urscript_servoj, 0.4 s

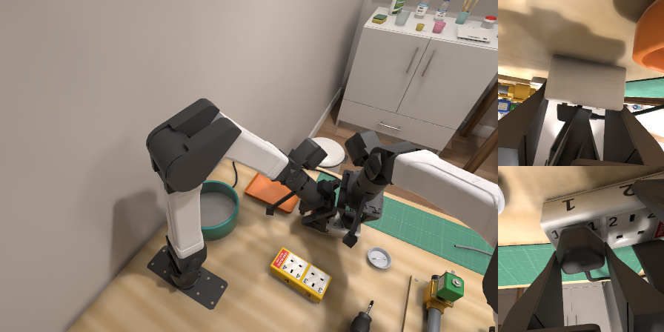R joints 45 31 80 52 100 32, 378 4 854, 32 8 -94, -20 98 1, 49. L joints 26 7 131 6 53 -39, 356 68 823, 16 -74 -65, 98 21 0, 60. Camera -90 40 1447, 60 35 -72, 50 -87 0
servoj([0.7772, 0.5346, 1.4043, 0.9108, 1.7431, 0.5566]) # right
rq_move(88) # right
servoj([0.4526, 0.1204, 2.2816, 0.1099, 0.9314, -0.6870]) # left
rq_move(52) # left

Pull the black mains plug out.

servoj([0.7388, 0.5335, 1.4030, 0.9179, 1.6529, 0.5531]) # right
rq_move(122) # right
servoj([0.4546, 0.1208, 2.2808, 0.1125, 0.9311, -0.6957]) # left
rq_move(86) # left
